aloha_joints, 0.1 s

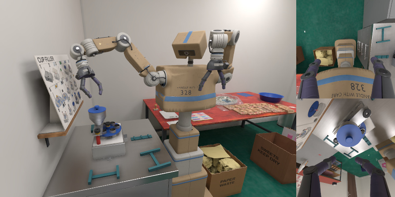R joints 15 148 -71 82 0 83 -25, 152 -633 1202, 31 31 -90, -70 71 0, 49, tips 0 -33 146, 0 32 147. L joints 163 -13 -121 83 -34 74 -64, 283 -15 1231, 0 0 -100, 0 -100 0, 126, tips 0 75 146, 0 -74 147. Torso joints 531. Base. Camera 941 -549 1409, -92 24 -30, 25 97 0
[2.841, -0.224, -2.108, 1.456, -0.600, 1.288, -1.110, 1.00, 0.000, 0.075, 0.146, 0.000, -0.074, 0.147, 0.264, 2.578, -1.241, 1.439, -0.002, 1.441, -0.431, 0.39, 0.000, -0.033, 0.146, 0.000, 0.032, 0.147, 0.531, 0.000, 0.000, 0.000]

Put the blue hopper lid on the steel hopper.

[2.841, -0.224, -2.108, 1.455, -0.599, 1.288, -1.110, 1.00, 0.000, 0.075, 0.146, 0.000, -0.074, 0.147, 0.235, 2.576, -1.112, 1.369, -0.099, 1.500, -0.414, 0.40, 0.000, -0.034, 0.146, 0.000, 0.033, 0.147, 0.531, 0.000, 0.000, 0.000]
